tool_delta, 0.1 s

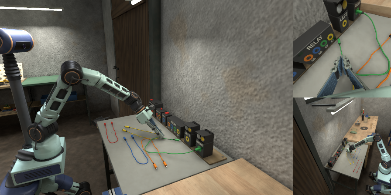R 70 531 928, 61 78 -16, -26 0 -97, 3. Base. Camera 559, -1 30 95, 100 3 0

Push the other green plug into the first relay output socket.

R497502499500500500497 B500500500
